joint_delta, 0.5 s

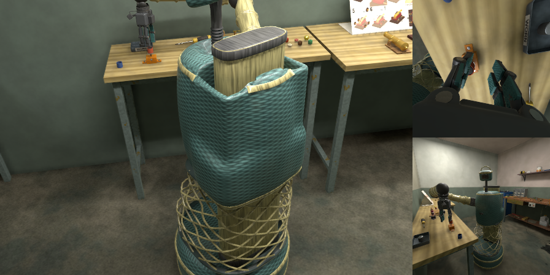R joints 110 32 89 100 109 97 -146, 702 -33 953, 0 0 -100, 58 -82 0, 44. Torso joints 408. Base. Camera -1001 741 1631, 69 -44 -57, -57 -82 -6

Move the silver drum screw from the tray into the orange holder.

R479461473325463502421500 B500500500
